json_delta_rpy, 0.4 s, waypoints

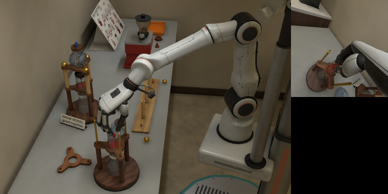R 507 354 270, 4 3 -100, 68 73 5, 13, tips 22 49 177, 34 82 178, 9 84 179, -14 61 81, -31 59 73. Base. Camera -57 1322 1244, 32 -74 -59, -92 -39 -1

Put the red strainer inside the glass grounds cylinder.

{"arm": {"position": {"x": 0.0, "y": -0.1, "z": 0.2}, "rotation": {"roll": -0.4, "pitch": -0.2, "yaw": -0.5}, "grip": 0.15, "thumb": {"thumb_x": -1.1, "thumb_y": -3.2, "thumb_z": -0.1}, "index": {"index_x": 0.0, "index_y": 4.8, "index_z": 0.1}, "middle": {"middle_x": 0.0, "middle_y": 3.8, "middle_z": -0.6}, "ring": {"ring_x": 0.1, "ring_y": -1.2, "ring_z": 10.0}, "little": {"little_x": 0.8, "little_y": -3.1, "little_z": 8.3}}, "base": {"forward": -0.2, "left": 0.5, "turn_left": 0.0}}
